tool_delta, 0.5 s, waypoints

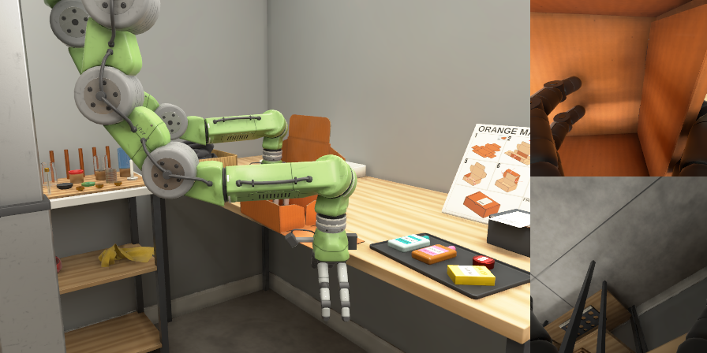R 127 428 841, -1 100 7, 1 -7 100, 126, tips 18 -100 127, 18 102 129, -18 103 129, -18 -102 128. L 13 369 1320, -4 100 8, -50 -8 86, 80, tips 18 48 147, 18 -48 147, -18 -48 147, -18 48 146. Base. Camera 1211, 0 21 98, 100 1 0

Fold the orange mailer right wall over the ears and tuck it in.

R495559516498499500500t500499499i500501499m500500499r500500499 L502499510498501499500t500499500i500499501m500497501r500497500 B500500500
